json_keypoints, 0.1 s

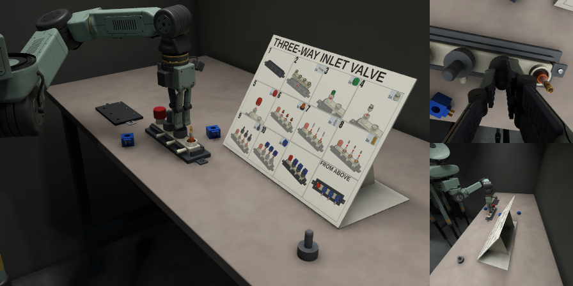R 606 -22 930, 0 0 -100, 18 -98 0, 12. Base. Camera 84 -993 1391, 49 76 -44, 83 -55 -2
{"arm": {"points": [605.2, -22.1, 1050.3, 602.7, -6.6, 930.3, 608.4, -37.6, 930.3]}, "base": [0.0, 0.0, 0.000]}

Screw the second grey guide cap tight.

{"arm": {"points": [605.5, -22.1, 1049.4, 608.4, -12.6, 929.4, 602.1, -31.6, 929.4]}, "base": [0.1, 0.0, 0.000]}
